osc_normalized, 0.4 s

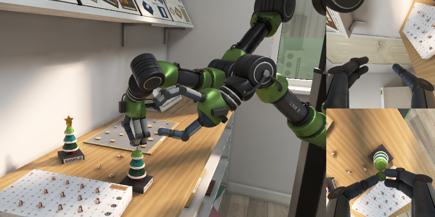R 590 144 945, 0 0 -100, -55 83 0, 10, tips 0 -12 128, 12 15 132, -12 14 131. L 507 338 1092, 96 26 -13, -13 -3 -99, 53, tips 0 35 145, 12 -35 146, -12 -35 146. Base. Camera 512 907 1265, -1 -96 -26, -100 0 4

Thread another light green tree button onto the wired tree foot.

[-0.039, -0.030, -0.010, -0.013, 0.014, 0.000, 1.00, 0.000, 0.000, 0.000, 0.000, 0.000, 0.000, 0.000, 0.000, 0.000, 0.000, 0.000, 0.000, 0.000, 0.000, 0.000, 0.16, 0.000, 0.000, 0.000, 0.000, 0.000, 0.000, 0.000, 0.000, 0.000, 0.000, 0.000, 0.000]
